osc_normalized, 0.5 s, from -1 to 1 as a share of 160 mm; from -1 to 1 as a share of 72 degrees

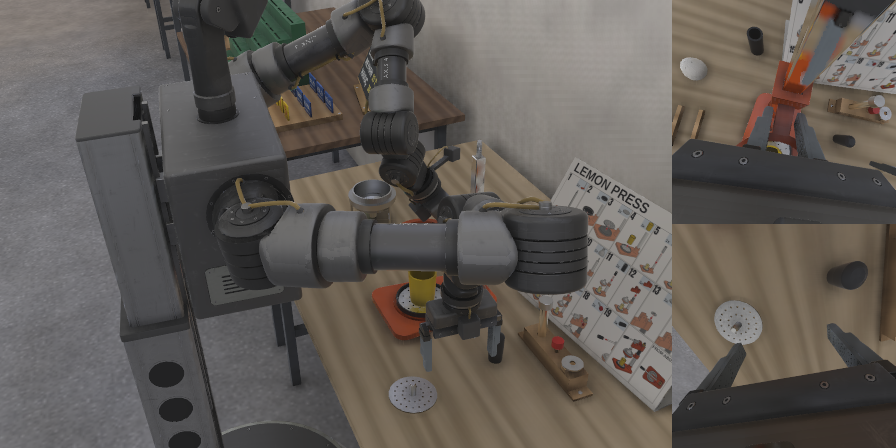R 391 -221 86, 1 0 -100, 100 1 1, 110. L 479 21 188, 56 5 -83, 10 -100 0, 30. Base. Camera 24 -1080 973, 16 82 -54, 97 -23 -6

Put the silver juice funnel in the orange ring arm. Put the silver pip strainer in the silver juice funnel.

[0.000, 0.000, 0.000, 0.000, 0.000, 0.000, -1.00, -0.086, -0.008, 0.126, 0.000, 0.000, 0.000, 0.35, 0.000, 0.000, 0.000]
